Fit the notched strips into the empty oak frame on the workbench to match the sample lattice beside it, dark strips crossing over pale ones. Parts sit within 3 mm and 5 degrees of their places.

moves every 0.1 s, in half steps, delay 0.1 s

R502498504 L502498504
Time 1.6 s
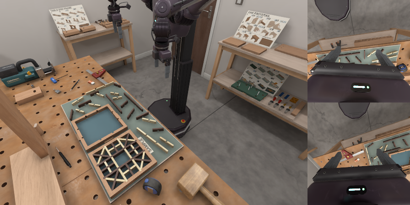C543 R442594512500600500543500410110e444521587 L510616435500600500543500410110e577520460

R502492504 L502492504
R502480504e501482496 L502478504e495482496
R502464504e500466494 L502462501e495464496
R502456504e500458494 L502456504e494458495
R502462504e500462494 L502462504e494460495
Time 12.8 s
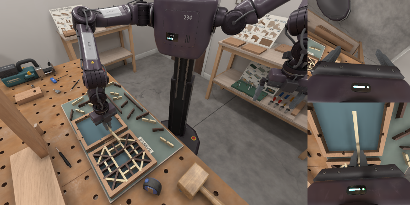C543 R439660376501600500575500566007e424551439 L613606361500600500593500462110e646510425

R420504528500506500500
R436510524500506500500
R456512517499504502500
R472512510499504502500
R488506505
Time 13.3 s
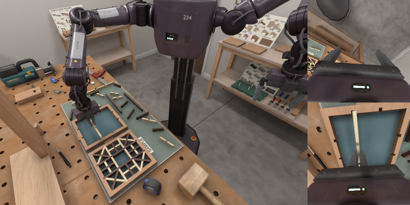C543 R418662383500600500578500563007e419554447 L613606362500600500593500462110e646510425

hold
R500498503
R500498503
hold
R502500501
R503504500
R503506500
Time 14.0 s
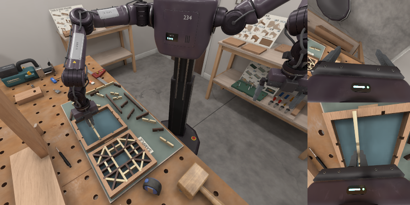C543 R416663383500600500579500562007e418554448 L613606361500600500593500462110e646510425

R500504503
R500506503
R499506504
R500504503
hold
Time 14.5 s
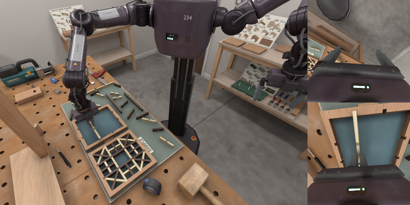C543 R417665383500600500579500562007e419555447 L613606361500600500593500462110e646510425

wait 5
R502498501
hold
hold
hold
R500504503
R500510503
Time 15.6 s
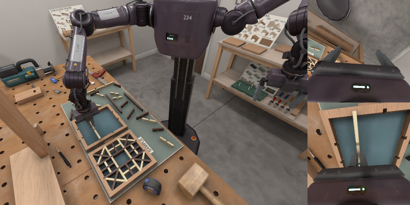C543 R417665383500600500579500562007e419556447 L613606361500600500593500462110e646510425

R500514503
R500514503
R500512503
R500508503
hold
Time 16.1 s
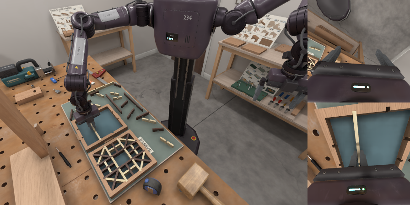C543 R417669383500600500579500562007e419558446 L613606361500600500593500462110e646510425

hold
hold
R500504503500500500510
R500504503500500500507
hold
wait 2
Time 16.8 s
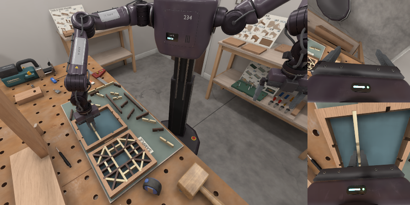C543 R417669383500600500579500562016e419558446 L613606362500600500593500462110e646510425

hold
R500494503
R500482503
R500470506500498500500
R498470517500488500500
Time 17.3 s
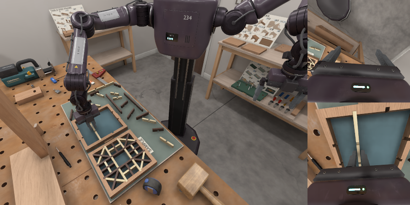C543 R417667383500600500578500562014e419557446 L613606361500600500593500462110e646510425

R496476531500476500506e482492530
R492482552500468500500e479492545
R490490566500466500500
R488496575500464500500e476498564
R488498580500464500500e479504569
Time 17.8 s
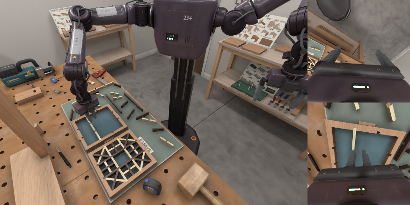C543 R415662395500600500560501580020e414553457 L613606361500600500593500462110e646510425

R489500583500464500500e482506575
R490500581501464498500e484510579
R491500583501464498500e490514579
R490498581500464500500e495512578
R489500583500464500500
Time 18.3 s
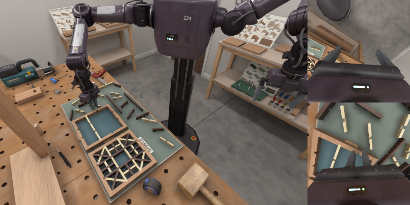C543 R412662417500600500529500596020e410556480 L613606361500600500593500462110e646511425

R489500583500464500500
R490498581500464500500
R490500581500464500500
R490500581500462500500
R490500581500462500500
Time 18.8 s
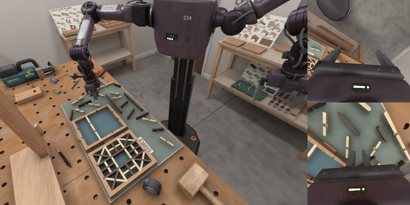C543 R409663440500600499494501600020e412558503 L613606362500600500593500462110e646511425

R490500581500464500500
R490500581500464500500
R490498579500464500500
R490500576502464501500
R490504563502464501500
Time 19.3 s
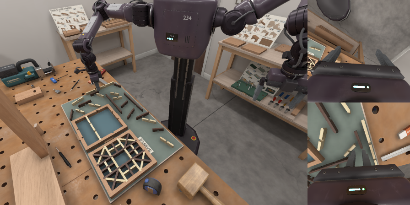C543 R405663463500600500457501590020e423560527 L613606362500600500593500462110e646511424

R494510550500464500500
R497512534500472500500
R500512521500482500500e509504511
R501508511500490500500
hold
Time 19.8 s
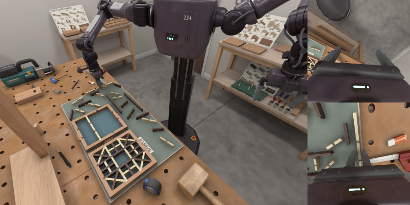C543 R404666472501600500438501579020e427559531 L613606362500600500593500462110e646511424

hold
R502498501
hold
hold
hold
R503500500
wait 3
R502508501
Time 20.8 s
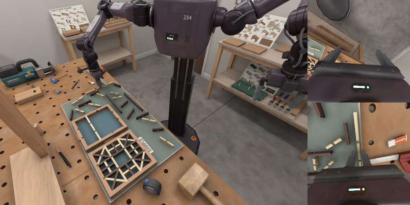C543 R404666472501600500438500578020e427560531 L613606362500600500593500462110e646510424

R502518501
R500520503
R500516503
R502510501
hold
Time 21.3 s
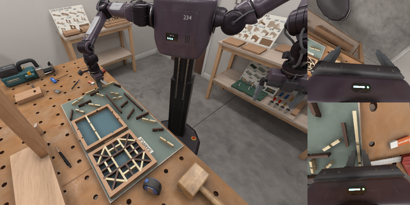C543 R404670472501600500438500578020e426559530 L613606362500600500593500462110e646510424

hold
R503498503500500500480
hold
hold
hold
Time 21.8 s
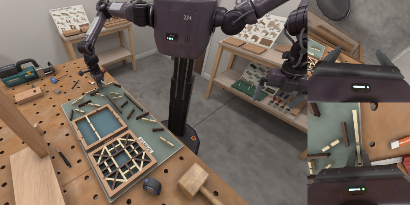C543 R404670472501600500438500578020e425559529 L613606362500600500593500462110e646510424

hold
hold
R502496501
R502488501
R502478501
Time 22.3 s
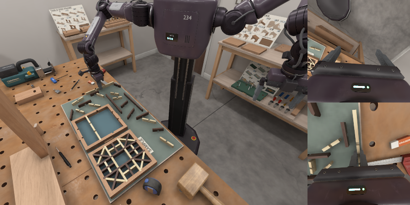C543 R404669472501600500438500578007e426559530 L613606362500600500593500462110e646510424

R502468501
R503464500500502500500
R506470490500512500500
R508478475500524500500
R513486458500530500500
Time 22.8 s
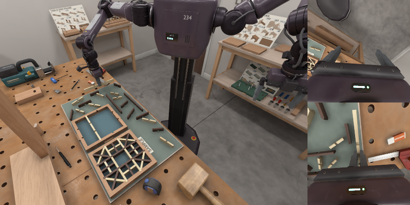C543 R405662470500600500443501582007e427559532 L613606362500600500593500462110e646510424

R519490445500534500500
R524494436500536500500
R527498433500536500500
R525498432500536500500
R525498432500536500500
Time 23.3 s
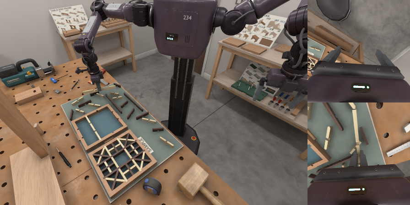C543 R410661453500600500473500596007e420559521 L613606361500600500593500462110e646510424

R525498432500536500500
R525498432500536500500
R524498430498536499500
R524498430498536499500e479490421
R525498432500538500500e484490415
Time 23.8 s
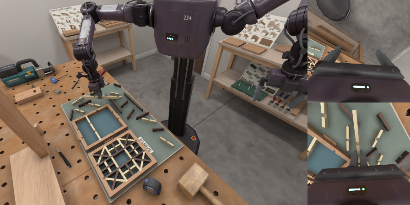C543 R417661434501600500507500600007e412558502 L613606361500600500593500462110e646510424

R526498430499538502500e489492416
R525498432499536502500
R524496430500536500500
R525498432500536500500
R525498432500536500500
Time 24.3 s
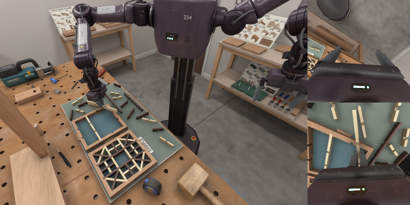C543 R423660414500600500542500591007e410556480 L613606362500600500593500462110e646510424

R524498433498536499500
R521500439498536499500
R518504449500536500500
R514508459500534500500
R511512472500528500500e513504461
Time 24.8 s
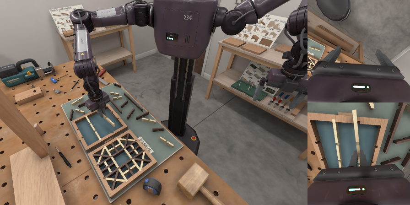C543 R429661397501600500570499571007e412558462 L613606361500600500593500462110e646510425

R507510482497520500500
R502506494499510502500
hold
hold
hold
hold
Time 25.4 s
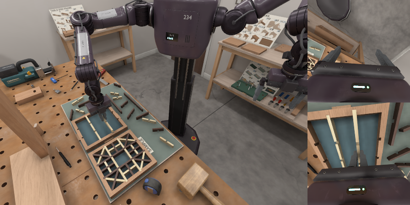C543 R430663393500600500578500562007e414559457 L613606362500600500593500462110e646510425

hold
hold
R497498503
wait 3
R500502503
R500504503
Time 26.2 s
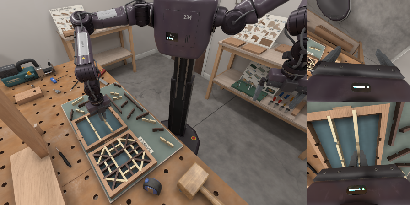C543 R430663393500600500578500562007e414559457 L613606361500600500593500462110e646510425

R500506503502500501500
R500506503
R500506503
R500506503
hold
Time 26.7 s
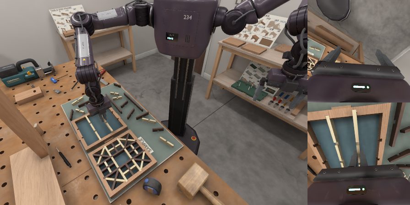C543 R430665393499600501578500562007e415560456 L613606361500600500593500462110e646510425

hold
hold
hold
R500506503498500499500
R500512503
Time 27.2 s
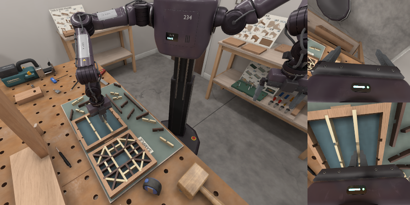C543 R430666393500600500578500562007e415560456 L613606361500600500593500462110e646510425

R500514503
R499514502
R499512502
R500508503
hold
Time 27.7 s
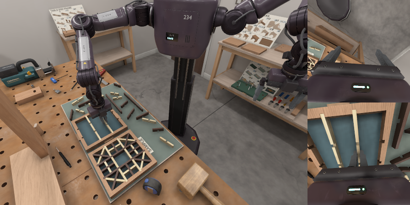C543 R430669393500600500578500562007e415562455 L613606361500600500593500462110e646510425

hold
hold
R499502504500500500510
R499502504500500500507
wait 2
R500490503
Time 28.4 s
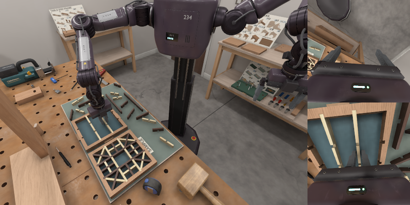C543 R430670393500600500578500562016e415562456 L613606361500600500593500462110e646510424

R502474501
R501466511
R501470530
R499480552500500500506
R498486572
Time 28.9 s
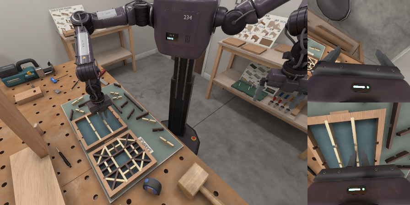C543 R430664398500600500578500562014e413560460 L613606361500600500593500462110e646510425

R498492591
R497498601
R497500604
R500500601
R501504591
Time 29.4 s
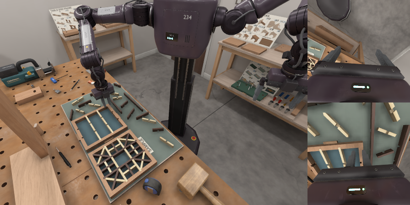C543 R429662423500600500578500562020e409559483 L613606362500600500593500462110e646510425

R499508574
R499512552
R501514535
R500510521
hold
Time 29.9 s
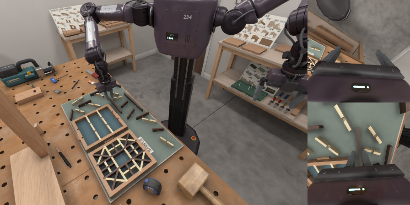C543 R429665439500600500578500562020e411559500 L613606362500600500593500462110e646510424

hold
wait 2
R508502494
R517508483
R522512474
R522512472e491500450
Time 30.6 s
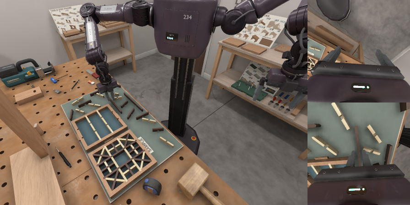C543 R431666437500600500578500562020e411559498 L613606362500600500593500462110e646510424

R517514480
R509514489
R506510500
hold
hold
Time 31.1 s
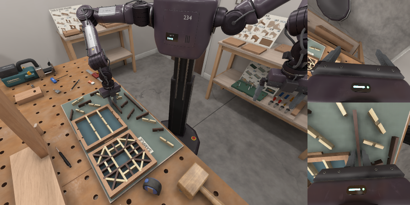C543 R435670432500600500578500562020e410560490 L613606361500600500593500462110e646510424

R500500503500500500480
hold
hold
hold
hold
hold
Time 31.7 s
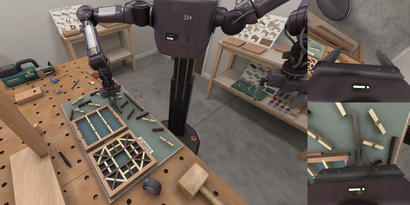C543 R435670432500600500578500562020e410560490 L613606361500600500593500462110e646510424

hold
hold
hold
hold
R500488500
R499476502
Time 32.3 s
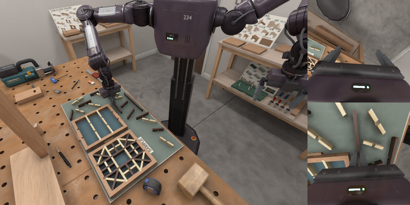C543 R435670432500600500578500562007e410560490 L613606361500600500593500462110e646510424

R500468503
R502464501500498500500
R501470493500488500500
R498480485500478500500
R497486473500470500500
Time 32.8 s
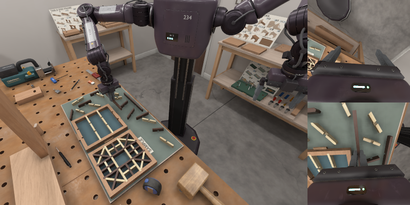C543 R435662431500600500574500567007e410559492 L613606362500600500593500462110e646510424

R496490465500466500500
R496494459500464500500
R496498456500464500500
R496498456500464500500
R496498456499464502500
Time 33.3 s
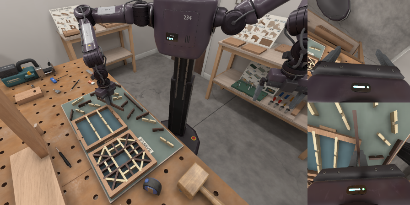C543 R433661420500600500549499587007e409558483 L613606361500600500593500462110e646510424

R496498456497464500500e503492454
R496498456498464499500
R496498456500464500500
R496500456499464502500
R493500457499464502500
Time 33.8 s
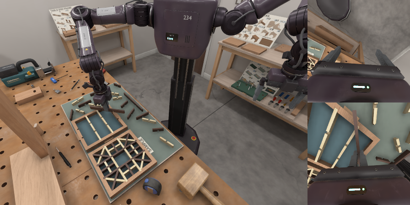C543 R432661407500600500515500599007e410557471 L613606362500600500593500462110e646510425

R493498457500464500500
R496498456500464500500
R496498456499464502500
R496498456497464500500
R496498456498464499500e515490455
